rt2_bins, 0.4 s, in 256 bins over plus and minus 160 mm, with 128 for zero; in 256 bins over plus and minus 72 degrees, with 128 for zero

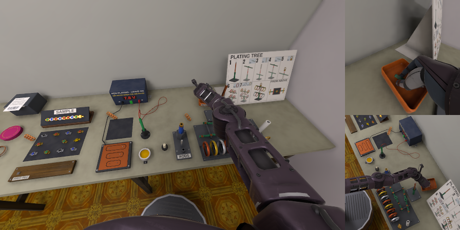R 731 -111 21, 39 22 -89, 49 -87 0, 0, tips 12 31 105, 14 47 105, 5 37 62, -8 34 55, -18 33 50. Base. Head 7 51. Camera 128 8 561, 63 8 -78, 13 -99 0

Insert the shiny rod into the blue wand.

0 128 128 128 128 128 128 216 128 123 128 127 134 128 128 128 128 128 128 128 128 128 128 128 128 128 128 128
